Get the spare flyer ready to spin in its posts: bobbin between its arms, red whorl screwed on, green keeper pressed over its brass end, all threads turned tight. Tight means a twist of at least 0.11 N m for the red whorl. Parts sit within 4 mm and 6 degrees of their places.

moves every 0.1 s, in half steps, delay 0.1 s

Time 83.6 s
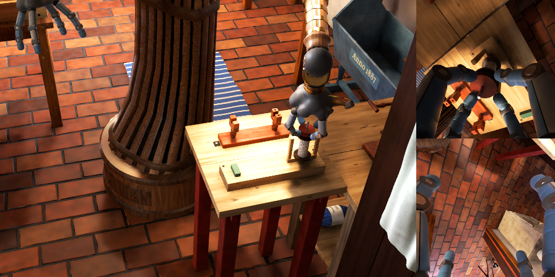C541 R380746644526592470487472405196t500390679i609500679m500609679r391500679e388719759 L587784586505599515551510415051t500536678i536500678m502465676r465500678e577672670

L501504508487404501500t500503501i503500501m497489504r496500501
L499506507486406497500m496490503e487540542
L499504507487406495500m499498501
L498500510489404494500i499500500m501504500
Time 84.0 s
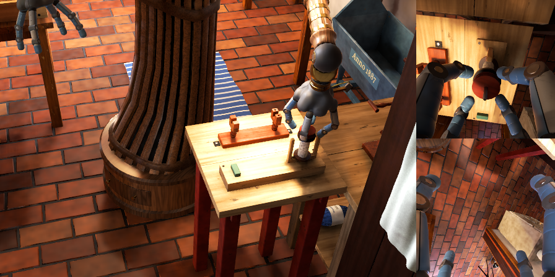C541 R380746644526592470487472405196t500390679i609500679m500609679r391500679e388719759 L588785586497600505598504478068t500541679i542500679m499453679r459500679e575681681

L497500508490406491500
L498500505495406493500e473534518
L499498503499406498500
L499498503500406500500
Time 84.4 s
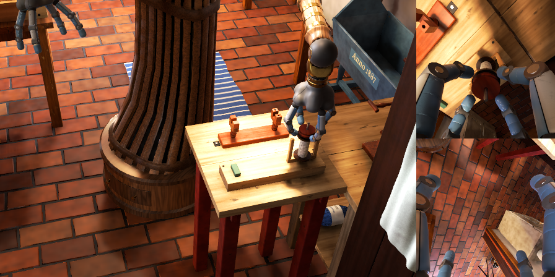C541 R380746644526592470487472405196t500390679i609500679m500609679r391500679e388719759 L587785587500600500591500541063t500541679i541500679m500458679r459500679e572687686

L499500503500406500500
L499500503500406500500e468528496
L499498503499406498500
L499496503499406498500
